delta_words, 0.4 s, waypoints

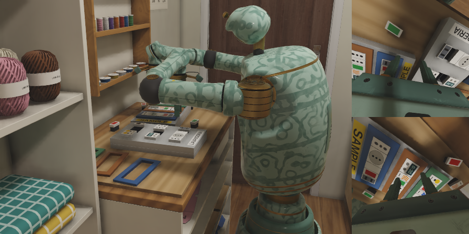R -86 427 1589, 1 100 -1, -53 1 85, 53. L 7 432 1402, 0 100 -1, -13 -1 -99, 53. Base. Camera 532, 0 31 95, 100 0 0

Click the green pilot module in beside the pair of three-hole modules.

R right 1 tipaway 0 L right 69 down 10 away 54 cw 20 B500500500
